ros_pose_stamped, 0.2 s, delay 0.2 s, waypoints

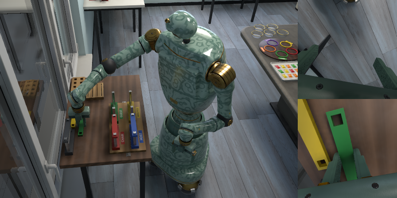R 643 -259 793, 0 0 -100, -77 64 0, 25. L 318 234 685, 0 0 -100, -18 98 0, 110. Base. Camera 1183 825 2029, -52 -53 -67, -72 69 2
right_pose: {position: {x: 0.6433, y: -0.2590, z: 0.7928}, orientation: {x: -0.424, y: 0.906, z: 0.001, w: 0.001}}
right_gripper: {position: 0.0249}
left_pose: {position: {x: 0.3175, y: 0.2336, z: 0.6851}, orientation: {x: -0.090, y: 0.996, z: 0.002, w: 0.001}}
left_gripper: {position: 0.1100}
base: {forward: 0.0000, left: 0.0000, turn_left: 0.000}

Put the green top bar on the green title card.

right_pose: {position: {x: 0.6388, y: -0.2579, z: 0.8112}, orientation: {x: -0.424, y: 0.906, z: 0.001, w: 0.001}}
right_gripper: {position: 0.0008}
left_pose: {position: {x: 0.3179, y: 0.2338, z: 0.6850}, orientation: {x: -0.085, y: 0.996, z: -0.001, w: -0.002}}
base: {forward: -0.0001, left: -0.0001, turn_left: 0.000}
